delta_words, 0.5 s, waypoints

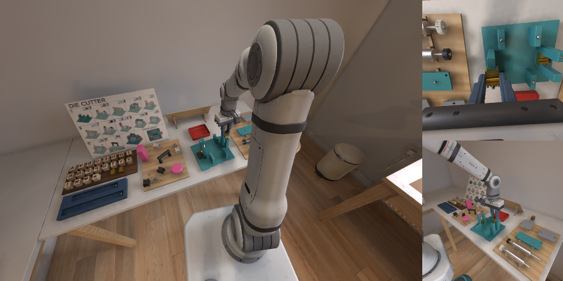R 75 516 517, 0 100 0, -90 0 -43, 22. Base. Camera 657, 0 75 66, 100 0 0

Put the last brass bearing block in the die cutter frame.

R down 24 away 1 close 22 B500500500
